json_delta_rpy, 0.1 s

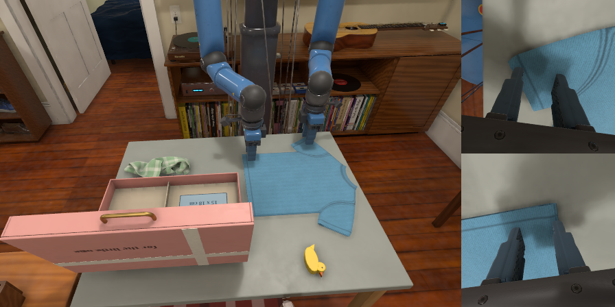R 403 -92 34, 0 0 -100, -100 0 0, 36. L 334 131 33, 0 0 -100, 100 0 0, 36. Base. Camera 1083 -191 662, -74 3 -68, 6 100 -2

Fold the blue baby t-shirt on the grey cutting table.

{"right": {"position": {"x": -1.1, "y": -0.5, "z": -2.5}}, "left": {"position": {"x": -0.7, "y": -0.1, "z": -3.2}, "rotation": {"roll": 0.0, "pitch": 0.0, "yaw": -0.5}}}
